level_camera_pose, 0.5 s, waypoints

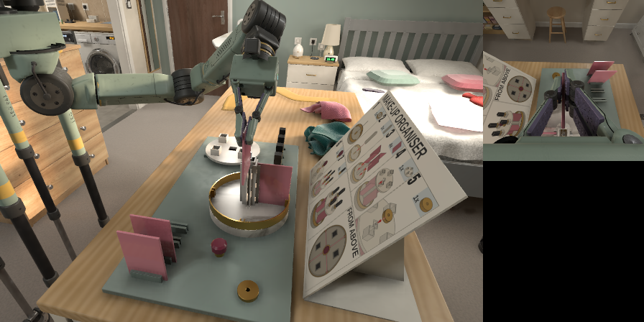R 9 209 429, -14 64 -75, -98 0 19, 3. Base. Camera 458, 1 52 85, 100 -1 0
R502552357486564425402500519003 B500500500

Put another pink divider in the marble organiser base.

R503568358486565425402500518000
